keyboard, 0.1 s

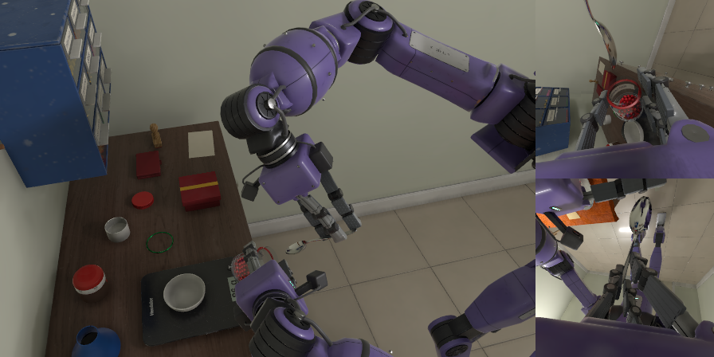R 111 547 468, 56 79 -23, 18 15 97, 7. L -17 657 478, -13 49 86, 56 75 -34, 56. Camera 1662, -1 68 73, 100 1 0

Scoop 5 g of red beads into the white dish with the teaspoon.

R> a4 f8 w1 x7 L> d5 j1 x11
